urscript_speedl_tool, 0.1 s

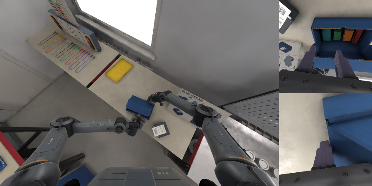R 93 933 279, -37 92 15, -38 0 -92, 0. L 16 793 87, 29 87 39, -82 1 58, 46. Base. Head 0 69. Camera 1004, 0 93 36, 100 0 0

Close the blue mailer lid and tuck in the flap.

speedl(in_tool([0.000, 0.000, 0.000, 0.00, 0.00, 0.00]), a=5) # right
rq_move(255) # right
speedl(in_tool([0.005, -0.005, -0.035, 0.07, 0.06, 0.71]), a=5) # left
rq_move(104) # left
set_base([0.000, 0.000, 0.00])
set_head([0.00, 0.00])
